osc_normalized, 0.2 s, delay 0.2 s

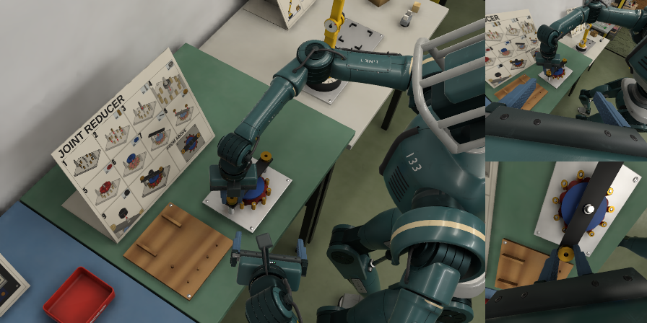R 490 40 81, 0 -1 -100, -96 -29 0, 28. L 368 266 321, 13 -85 -51, -99 -13 -3, 110. Base. Camera 340 815 1363, 10 -57 -82, -97 -23 4

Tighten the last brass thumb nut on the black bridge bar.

[0.001, 0.001, -0.003, 0.000, 0.001, 0.590, 0.29, 0.000, 0.000, 0.000, 0.000, 0.000, 0.000, -1.00, 0.000, 0.000, 0.000]
